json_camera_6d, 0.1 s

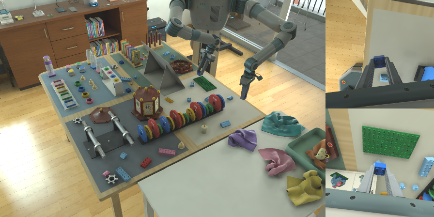R 285 -278 2111, -33 82 46, 48 57 -67, 31. L 568 -85 1939, 0 77 64, -66 48 -58, 31. Base. Camera 2024, 0 -77 -64
{"right": {"position": [0.285, -0.278, 2.111], "rotation": [0.812, 0.002, 0.584, 0.480, 0.567, -0.669], "gripper": 0.031}, "left": {"position": [0.568, -0.085, 1.939], "rotation": [0.747, 0.426, -0.510, -0.665, 0.476, -0.576], "gripper": 0.031}, "base": [0.000, 0.000, 0.000]}

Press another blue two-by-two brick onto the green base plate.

{"right": {"position": [0.340, -0.244, 2.149], "rotation": [0.814, -0.004, 0.581, 0.483, 0.559, -0.674], "gripper": 0.000}, "left": {"position": [0.568, -0.085, 1.939], "rotation": [0.747, 0.425, -0.511, -0.665, 0.477, -0.575], "gripper": 0.021}, "base": [0.000, 0.000, 0.000]}
